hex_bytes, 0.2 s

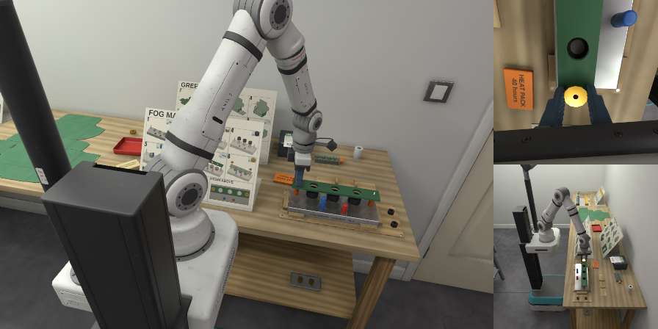R 192 634 832, 0 100 0, -8 0 -100, 28. Base. Camera 734, 2 57 82, 100 -3 0

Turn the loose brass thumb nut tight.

8008008007FE802D27FFF800800800
